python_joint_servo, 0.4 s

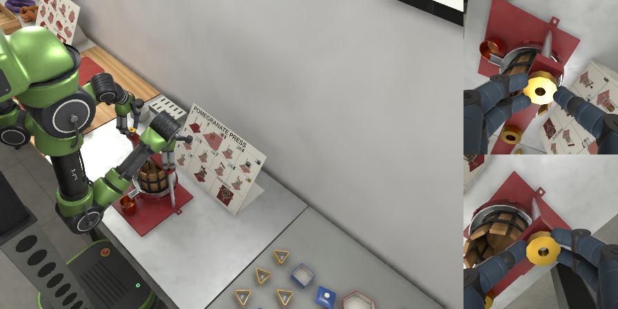R joints 4 -14 132 27 -95 138, 379 -201 294, -8 -5 -100, -68 -73 9, 22, tips 0 -20 144, 12 19 146, -12 20 146. L joints -36 -7 126 -23 -90 -131, 392 20 298, -4 -15 -99, 96 27 -8, 22, tips 0 21 144, 12 -20 146, -12 -17 145. Torso joints 825. Base. Camera -143 -861 1291, 53 39 -75, 65 -76 6
right.servo_j([0.073, -0.238, 2.303, 0.474, -1.654, 2.401])
right.gripper.move(0.022)
right.move_thumb(0.000, -0.020, 0.144)
right.move_index(0.012, 0.019, 0.146)
right.move_middle(-0.012, 0.020, 0.146)
left.servo_j([-0.635, -0.116, 2.196, -0.405, -1.578, -2.285])
left.gripper.move(0.022)
left.move_thumb(0.000, 0.021, 0.144)
left.move_index(0.012, -0.020, 0.146)
left.move_middle(-0.012, -0.017, 0.145)
torso.move(0.825)
base.move(0.000, 0.000, 0.000)

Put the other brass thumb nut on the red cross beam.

right.servo_j([-0.011, -0.289, 2.344, 0.155, -1.463, 2.927])
right.gripper.move(0.010)
right.move_thumb(0.000, -0.021, 0.144)
right.move_index(0.012, 0.020, 0.146)
right.move_middle(-0.012, 0.021, 0.146)
left.servo_j([-0.520, -0.126, 2.202, -0.007, -1.435, -2.892])
left.gripper.move(0.009)
left.move_thumb(0.000, 0.021, 0.143)
